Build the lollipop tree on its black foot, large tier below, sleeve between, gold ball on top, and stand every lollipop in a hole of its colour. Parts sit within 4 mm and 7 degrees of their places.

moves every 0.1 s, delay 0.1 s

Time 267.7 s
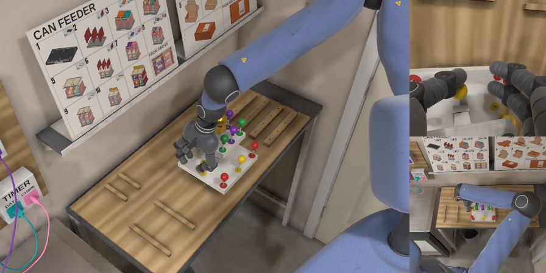C545 R494735458482597515425476562029t500474676i515525678m485525678e601602474

hold
R499499499
R499499498
R495499491
R493499483499500500500
R499499477496498499500e498503501
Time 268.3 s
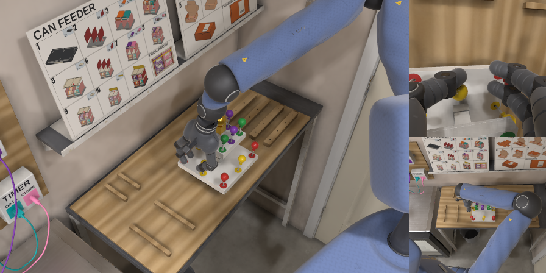C545 R494736457482597515425476562029t500474676i515525678m485525678e600602474

R511499473492495499500e514505506
R526499468488492498500e530510512
R536499465485491498500e539515515
R538500464483490497500e540516515
R536500467484491496500e535516513
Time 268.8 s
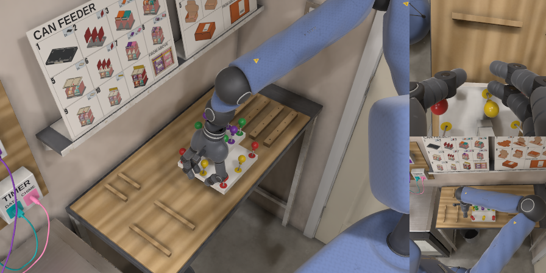C545 R502736442483599498419488557029t500474676i515525678m485525678e609604477

R529500480488493497500e529514509
R522500494493496498500
R515499504496498498500
R510499507
R506499507
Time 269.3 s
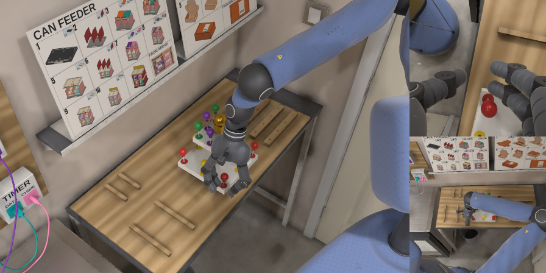C545 R516736434488597479413500549029t500474676i515525678m485525678e623609480

R504499506500500500500
R502499503
hold
hold
hold
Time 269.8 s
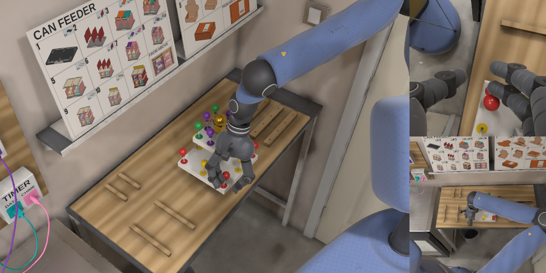C545 R519736437488597478413501549029t500474676i515525678m485525678e626610481

R498497496499499500500
R496493493497498500500
R496486494492495500500
R498480496489492500500e510503502
R500477498490493500500e509499499
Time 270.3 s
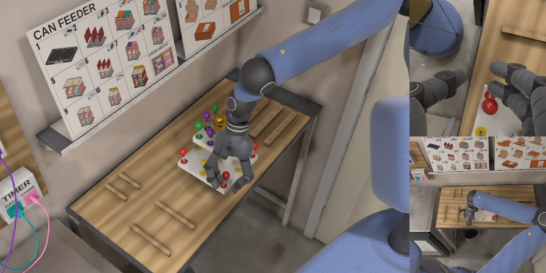C545 R518733435489595472411503546029t500474676i515525678m485525678e627611481

R499475499494495499500e506493497
R498465500499497499500e503481490
R498453503503498498500e503468483
R500447508506498498500e504462478
R501449514507499498500e505463477
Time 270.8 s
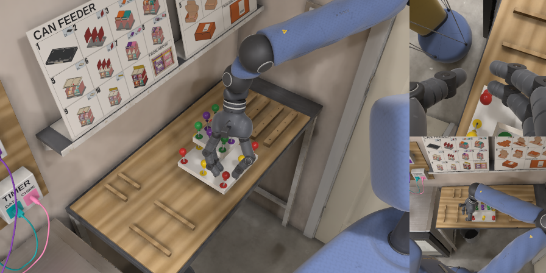C545 R518716435493593464408508538029t500474676i515525678m485525678e630602477

R506458526508502498500e509468479
R510470538508505498500e512475482
R514483546508507498500
R516493549508507498500
R517498551508508498500
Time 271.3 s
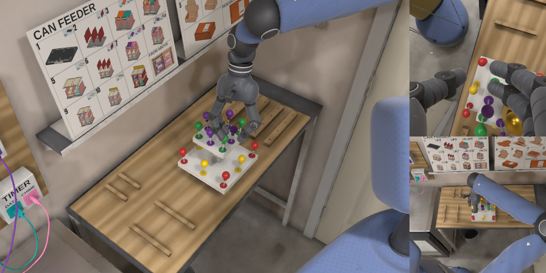C545 R522697452494597477410505544029t500474676i515525678m485525678e636587466

R517500550508508497500e507495495
R516500550508508497500e504494495
R516501549508508497500e502496497
R517506548508508497500
R516512545509508497500
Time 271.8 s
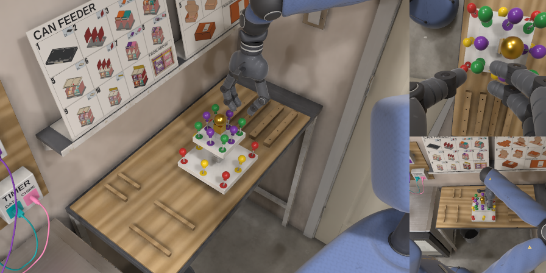C545 R532697480496599490418502557029t500474676i515525678m485525678e640584464

R513519535509504500500
R511527523510500504500e519515508
R510539513511496509500e531523512
R509548506512494511500e538532516
R508551501511494512500e538537517
